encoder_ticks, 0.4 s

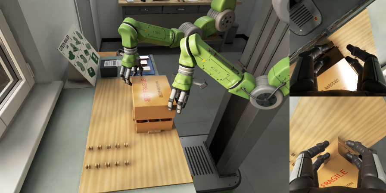R joints -14 -7 64 50 128 138 -83, 509 -92 945, -1 0 -100, -71 -71 1, 44, tips 19 -30 147, 18 30 147, -18 30 147, -18 -30 146. L joints -31 -36 43 111 91 160 7, 330 129 943, 15 23 -96, 55 79 27, 44, tips 18 30 146, 18 -30 147, -18 -30 146, -18 30 146. Torso joints 781. Base. Camera 538 655 1454, -10 -76 -64, -99 12 1
1891,1967,2780,2619,3501,3614,1099,44,19,-30,147,18,30,147,-18,30,147,-18,-30,146,1696,1643,2543,3312,3089,3870,2124,44,18,30,146,18,-30,147,-18,-30,146,-18,30,146,781,0,0,2048

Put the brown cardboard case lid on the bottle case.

1909,2011,2705,2599,3559,3566,1118,44,19,-30,147,18,30,147,-18,25,146,-18,-27,146,1689,1669,2536,3255,3107,3856,2151,44,18,30,146,18,-30,147,-18,-27,146,-18,24,145,785,0,0,2048
